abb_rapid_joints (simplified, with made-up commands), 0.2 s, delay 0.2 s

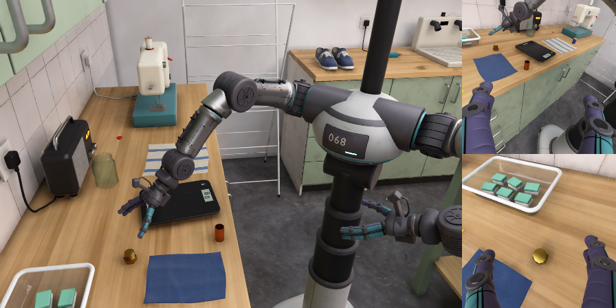R joints 115 13 -6 71 3 7 87, 534 -319 109, 74 -20 -64, -26 -97 0, 83, tips 0 -50 96, 8 49 97, -8 49 97. L joints 126 56 39 102 6 -54 -7, 331 121 218, -4 -93 -36, -99 0 10, 83, tips 0 50 96, 8 -49 97, -8 -49 97. Torso joints 405. Camera 898 252 671, -68 -53 -51, -61 79 0
T_ROB_R: MoveAbsJ [115.0,13.2,-6.1,70.9,3.0,6.8,87.3], v10, fine, tool0;
T_ROB_R: g_MoveTo 83.2;
T_ROB_R: Set_thumb [0.0,-49.9,96.1];
T_ROB_R: Set_index [7.6,49.1,96.8];
T_ROB_R: Set_middle [-7.6,49.1,96.8];
T_ROB_L: MoveAbsJ [126.0,56.2,39.0,101.6,5.7,-54.3,-6.9], v10, fine, tool0;
T_ROB_L: g_MoveTo 83.2;
T_ROB_L: Set_thumb [0.0,50.0,96.0];
T_ROB_L: Set_index [7.6,-49.4,96.7];
T_ROB_L: Set_middle [-7.6,-49.4,96.7];
Set_torso [405.3];

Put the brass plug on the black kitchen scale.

T_ROB_R: MoveAbsJ [116.0,13.1,-6.6,71.4,1.7,6.3,88.6], v150, fine, tool0;
T_ROB_R: Set_thumb [0.0,-49.8,96.1];
T_ROB_R: Set_index [7.6,49.0,96.9];
T_ROB_R: Set_middle [-7.6,49.0,96.9];
T_ROB_L: MoveAbsJ [126.8,56.1,39.1,101.5,5.7,-54.7,-6.1], v150, fine, tool0;
Set_torso [365.8];
